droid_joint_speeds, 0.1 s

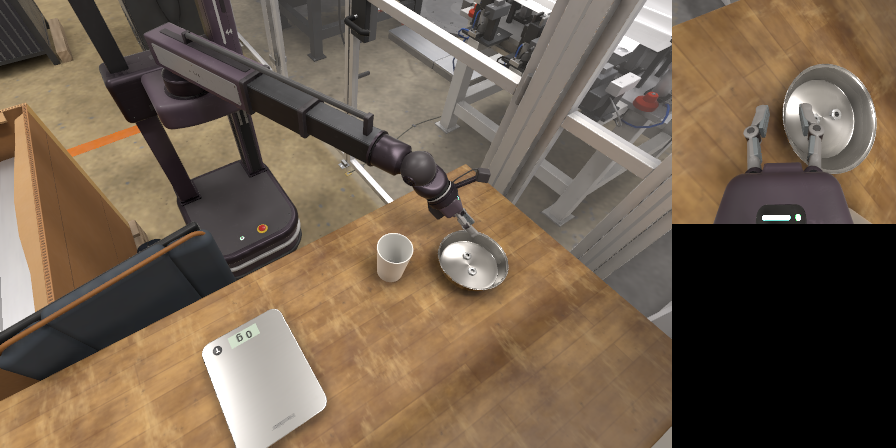R joints -21 161 161 16 -43 135, 919 374 905, 62 44 -65, 74 -59 31, 34. Torso joints 532. Camera 1154 -122 1559, -50 30 -81, 52 85 -1

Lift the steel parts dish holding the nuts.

[-0.03, 0.029, 0.029, -0.32, -0.33, 0.23, 0.52, 0.004]
